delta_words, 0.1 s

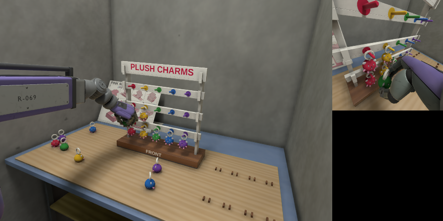R -164 338 873, -5 90 44, 99 0 11, 31, tips 15 21 122, 24 67 123, 6 67 123, -8 28 65, -17 31 57. Base. Camera 515, 1 30 95, 100 -4 0

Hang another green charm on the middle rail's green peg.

R right 35 up 13 near 16 cw 7 close 15t501513497i499494499m500495498r500500499l500500500 B500500500
